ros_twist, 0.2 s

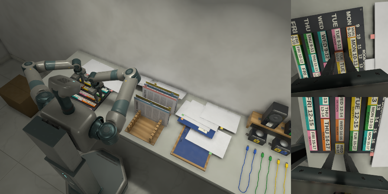R 440 166 56, 0 0 -100, 99 -16 0, 37. L 505 413 45, -1 9 -100, 100 -1 -1, 35. Base. Camera -322 -663 1387, 57 29 -77, 47 -88 2

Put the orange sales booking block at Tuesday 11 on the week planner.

right_twist: {linear: {x: 0.000, y: 0.000, z: 0.000}, angular: {x: 0.00, y: 0.00, z: 0.00}}
right_gripper: {position: 0.027}
left_twist: {linear: {x: 0.001, y: 0.006, z: -0.025}, angular: {x: -0.22, y: 0.00, z: 0.00}}
left_gripper: {position: 0.000}
cmd_vel: {linear: {x: 0.000, y: 0.000}, angular: {z: 0.00}}
